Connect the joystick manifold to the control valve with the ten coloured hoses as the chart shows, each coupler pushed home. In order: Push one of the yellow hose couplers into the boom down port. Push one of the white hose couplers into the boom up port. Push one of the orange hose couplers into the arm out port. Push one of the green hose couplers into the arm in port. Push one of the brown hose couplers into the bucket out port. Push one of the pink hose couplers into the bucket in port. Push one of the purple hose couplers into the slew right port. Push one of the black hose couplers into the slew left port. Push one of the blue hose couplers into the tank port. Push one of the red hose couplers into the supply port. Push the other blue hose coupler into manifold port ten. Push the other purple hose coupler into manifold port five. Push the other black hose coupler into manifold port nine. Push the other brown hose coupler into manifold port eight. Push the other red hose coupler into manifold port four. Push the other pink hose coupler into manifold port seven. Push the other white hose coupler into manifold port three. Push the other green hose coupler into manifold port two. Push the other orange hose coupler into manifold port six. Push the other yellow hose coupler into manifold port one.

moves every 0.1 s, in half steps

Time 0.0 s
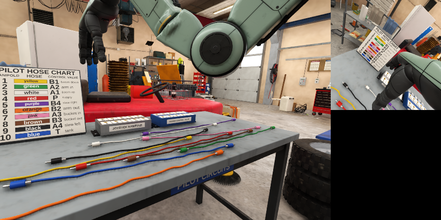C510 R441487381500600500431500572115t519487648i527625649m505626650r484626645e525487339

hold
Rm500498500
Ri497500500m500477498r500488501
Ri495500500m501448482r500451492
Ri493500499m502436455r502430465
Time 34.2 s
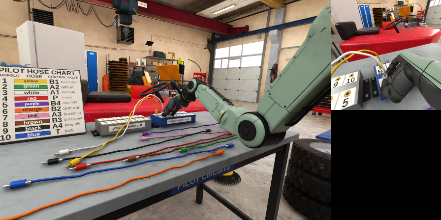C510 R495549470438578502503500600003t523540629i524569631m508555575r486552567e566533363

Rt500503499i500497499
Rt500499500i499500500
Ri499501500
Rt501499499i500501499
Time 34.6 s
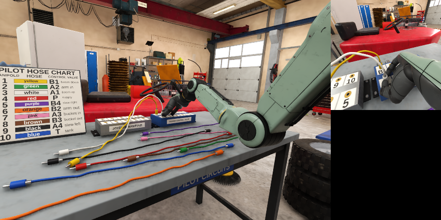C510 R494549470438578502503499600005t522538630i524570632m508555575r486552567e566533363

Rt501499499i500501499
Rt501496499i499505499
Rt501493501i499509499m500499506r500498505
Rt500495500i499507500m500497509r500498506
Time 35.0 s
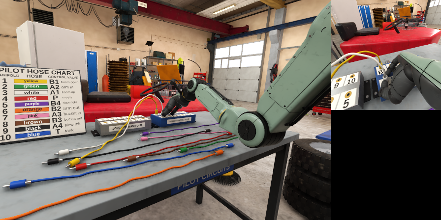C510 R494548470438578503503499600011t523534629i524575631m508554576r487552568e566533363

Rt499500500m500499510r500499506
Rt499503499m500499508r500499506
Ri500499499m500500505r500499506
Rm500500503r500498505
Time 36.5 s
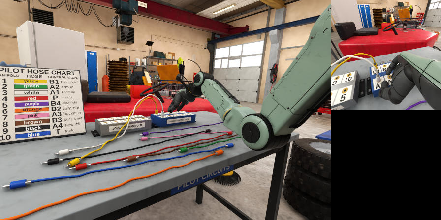C510 R504542466443582503502498600011t522535629i523577631m508552590r487548579e569535361

R561488422505492461500
R560500405505490455500
R561506396505490450500
R560508395506490448500
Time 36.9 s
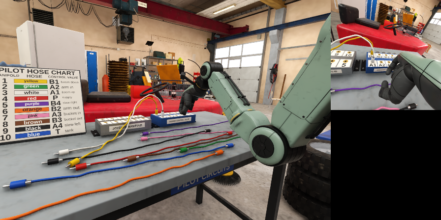C510 R519542446471596506495493600011t522535629i523577631m508552590r487548579e571540349

R558510395506488448500
R558510395504488448500
R560512395504490448500
R560514395505490446500
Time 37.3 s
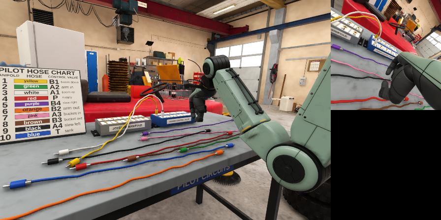C510 R534544423509599511484491598011t522535629i523577631m508552590r487548579e575545333

R560514395505490446500
R560514395504490448500
R557514402504492453500
R551512415504492457500
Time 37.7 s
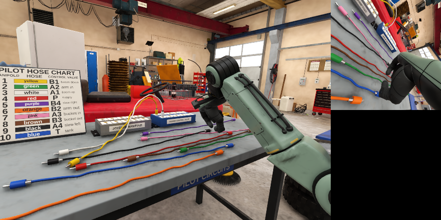C510 R549546401543588518474493596011t522535629i523577631m508552590r487548579e586548316

R538510436503494466500
R524506459501498478500
R510504483
R502502495498500496500
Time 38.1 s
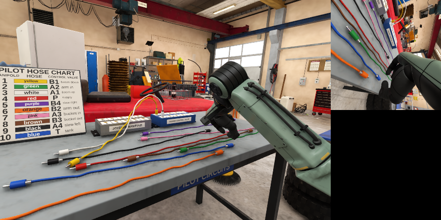C510 R555547391557579522470495595011t522535629i523577631m508552590r487548579e594547310

hold
R500500500
R498502501499500498500
R492510497501500493500
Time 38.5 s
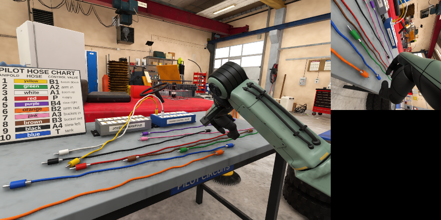C510 R555547391558579521470496595011t522535629i523577631m508552590r487548579e594547310

R485520489503502488500
R475534482507502480500
R470544480508502473500
R473546483505502476500
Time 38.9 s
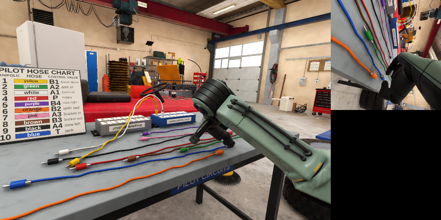C510 R551554387570568524471496596011t522535629i523577631m508552590r487548579e594547312

R480542489504500483500
R491534493
R498526496
R502520499
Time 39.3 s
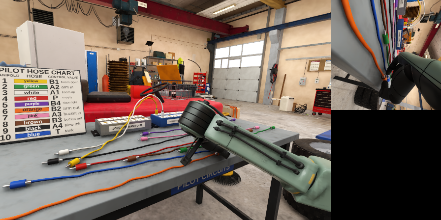C510 R548562386575561525471497596011t522535629i523577631m508552590r487548579e594547312

R501512502
hold
R500504500
hold
hold
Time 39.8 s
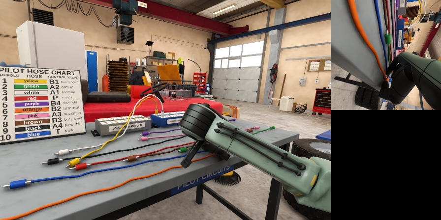C510 R548563386574562525471496596011t521535628i523577631m508552590r487548579e594547312

Rt501503500i500496500
Rt501505500i501495500
R500504500499500498500i501494500
Ri501494499
Ri501494499
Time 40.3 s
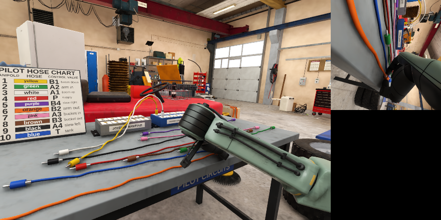C510 R548563386575562525471496596005t522539628i523575632m508552590r487548579e594547312

R502504499t500501500i501494499
Rt501500499i501495498
Rt501510495i502487493m500500497r500501497
Rt502518490i504480488m500499496r500500496
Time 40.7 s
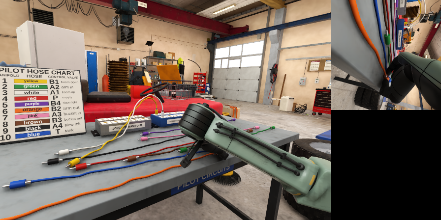C510 R548563386575562525471496596003t522540628i524572630m508552589r487548579e594547312

Rt503520490i505479488
Rm500500496r500500497
Ri504478487m500500496r500500497
Rt502520490m500500496r500500497
